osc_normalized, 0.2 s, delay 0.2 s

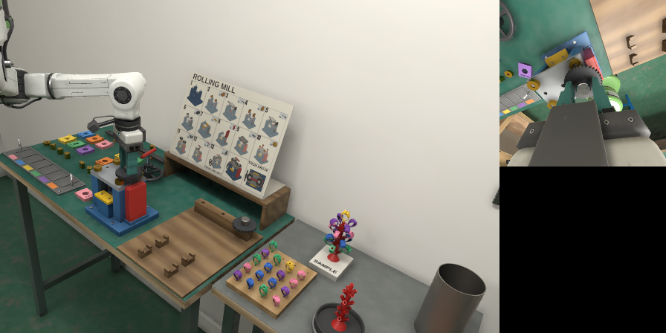R 674 56 186, 0 0 -100, -13 -99 0, 36. Base. Camera 179 -851 741, 66 59 -46, 71 -70 12

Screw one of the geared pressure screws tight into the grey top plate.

[0.001, -0.002, 0.003, 0.001, 0.000, 0.624, 0.24, 0.000, 0.000, 0.000]
